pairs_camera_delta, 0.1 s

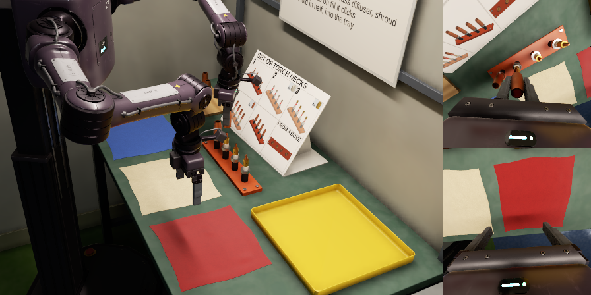R -88 104 1322, -3 84 55, 41 51 -76, 110. L 18 -92 1622, -4 84 54, -18 53 -83, 27. Base. Camera 970, 3 -84 -54

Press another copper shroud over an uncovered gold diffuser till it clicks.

R: position x=+0 y=+0 z=+0 rotation rx=-0.1 ry=+0.0 rz=+0.0 | L: position x=+0 y=+6 z=+4 rotation rx=-0.1 ry=+0.0 rz=+0.0 grip=-3 | base forward=+0 left=+0 turn_left=+0.0
